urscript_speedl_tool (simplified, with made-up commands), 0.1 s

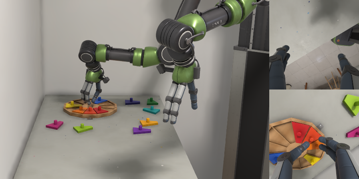R -177 606 1916, -15 99 -5, -57 -13 -81, 24, tips 0 -21 146, 12 20 147, -12 20 147. L 149 404 1202, 0 100 0, 56 0 83, 126, tips 0 75 145, 12 -74 147, -12 -74 147. Base. Camera 680, 1 28 96, 100 -3 0

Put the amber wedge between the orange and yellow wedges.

right: speedl(in_tool([0.125, -0.075, -0.032, -0.44, -0.44, 1.53]), a=5)
right: rq_move(207)
right: set_thumb([0.000, 0.000, 0.000])
right: set_index([0.000, 0.000, 0.000])
right: set_middle([0.000, 0.000, 0.000])
left: speedl(in_tool([0.000, 0.000, 0.000, 0.00, 0.00, 0.00]), a=5)
left: rq_move(0)
left: set_thumb([0.000, 0.000, 0.000])
left: set_index([0.000, 0.000, 0.000])
left: set_middle([0.000, 0.000, 0.000])
set_base([0.000, 0.000, 0.00])
